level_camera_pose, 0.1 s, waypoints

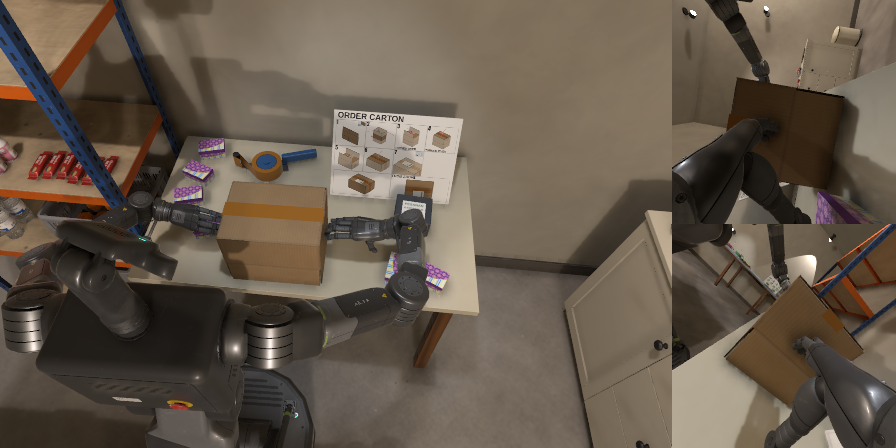R 40 1153 727, -42 90 14, -90 -43 4, 96, tips 15 -36 106, 21 127 108, 4 128 109, -12 129 105, -30 124 85. L -377 1144 797, 69 62 36, -68 41 60, 96, tips 15 23 117, 21 -116 118, 4 -115 120, -12 -113 117, -28 -114 95. Base. Camera 2047, 0 82 57, 100 0 0
R510788432458590514410457504096t500500500i500500500m500500500r500500500l500500500 L406786449569562536432541560096t500500500i500500500m500500500r500500500l500500500 B500500500

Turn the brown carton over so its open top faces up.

R509779434459589521409460493096i500507495m499506497r499504497l500502499 L408776452570558541434533567096t499500499i500500499m499494499r498489496
